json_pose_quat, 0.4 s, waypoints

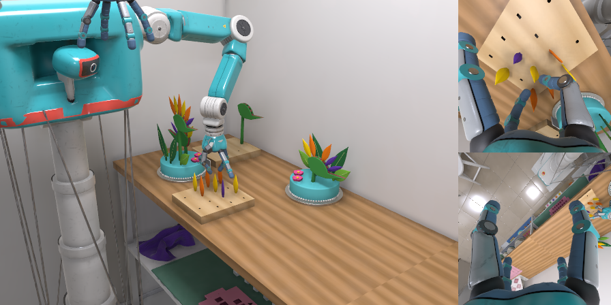R 418 21 604, 0 0 -100, 0 100 0, 126, tips 0 -73 123, 72 0 123, 0 72 123, -72 0 123. L 133 427 111, 0 0 -100, 1 -100 0, 23, tips 0 18 123, 96 0 108, 0 -19 123, -93 0 112. Base. Camera 1336 -329 738, -77 52 -37, 56 83 -1
{"right": {"position": [0.418, 0.021, 0.604], "rotation": [0.001, 0.000, -1.000, 0.000], "gripper": 0.126, "thumb": [0.000, -0.073, 0.123], "index": [0.072, 0.000, 0.123], "middle": [0.000, 0.072, 0.123], "ring": [-0.072, 0.000, 0.123]}, "left": {"position": [0.133, 0.427, 0.111], "rotation": [0.002, -1.000, -0.003, -0.001], "gripper": 0.023, "thumb": [0.000, 0.018, 0.123], "index": [0.096, 0.000, 0.108], "middle": [0.000, -0.019, 0.123], "ring": [-0.093, 0.000, 0.112]}, "base": [0.000, 0.000, 0.000]}

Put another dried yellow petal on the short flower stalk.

{"right": {"position": [0.419, 0.021, 0.604]}, "left": {"position": [0.133, 0.427, 0.085], "rotation": [0.001, -1.000, -0.004, -0.003], "gripper": 0.010, "thumb": [0.000, 0.011, 0.123], "index": [0.096, 0.000, 0.109], "middle": [0.000, -0.011, 0.123], "ring": [-0.096, 0.000, 0.108]}, "base": [0.001, 0.000, 0.000]}
